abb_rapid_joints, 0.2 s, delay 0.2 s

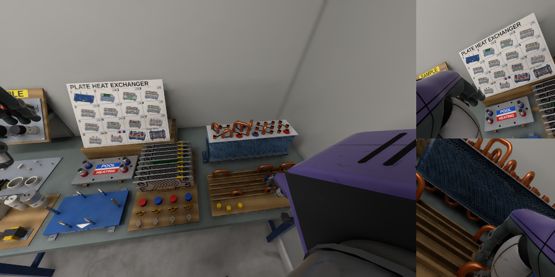R joints -30 6 33 120 35 -29 -11, 243 -410 41, 32 -11 -94, 89 -32 34, 7, tips 15 33 124, 24 56 125, 7 55 126, -10 41 62. L joints 125 58 -83 127 -99 91 -111, 408 167 444, 0 0 -100, -100 0 0, 96, tips 15 12 123, 21 -106 124, 4 -106 125, -13 -107 122. Torso joints 518. Base. Head -27 44. Camera 101 -37 610, 64 -33 -70, -46 -89 0
T_ROB_R: MoveAbsJ [-30.5,5.6,33.0,120.4,35.1,-28.7,-11.0], vmax, fine, tool0;
T_ROB_R: g_MoveTo 7.4;
T_ROB_R: Set_thumb [15.2,33.3,124.0];
T_ROB_R: Set_index [23.6,56.1,125.2];
T_ROB_R: Set_middle [6.8,55.3,126.0];
T_ROB_R: Set_ring [-9.9,40.7,62.4];
T_ROB_L: MoveAbsJ [125.0,57.7,-82.7,127.0,-99.1,90.5,-111.2], vmax, fine, tool0;
T_ROB_L: g_MoveTo 96.0;
T_ROB_L: Set_thumb [15.1,12.0,123.1];
T_ROB_L: Set_index [21.1,-105.7,124.2];
T_ROB_L: Set_middle [4.0,-106.2,125.3];
T_ROB_L: Set_ring [-12.5,-106.9,121.6];
Set_torso [518.4];
Set_base [0.0,0.0,0.0];
Set_head [-27.1,44.1];

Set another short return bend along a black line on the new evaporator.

T_ROB_R: MoveAbsJ [-31.0,5.6,33.4,122.0,34.1,-29.3,-9.3], vmax, fine, tool0;
T_ROB_R: g_MoveTo 0.0;
T_ROB_R: Set_thumb [15.9,44.8,120.5];
T_ROB_R: Set_index [22.8,52.5,123.8];
T_ROB_R: Set_middle [6.2,49.4,123.3];
T_ROB_R: Set_ring [-9.9,41.2,58.1];
T_ROB_L: MoveAbsJ [125.2,57.7,-82.7,127.0,-99.0,90.6,-111.2], vmax, fine, tool0;
Set_base [0.1,0.0,0.0];
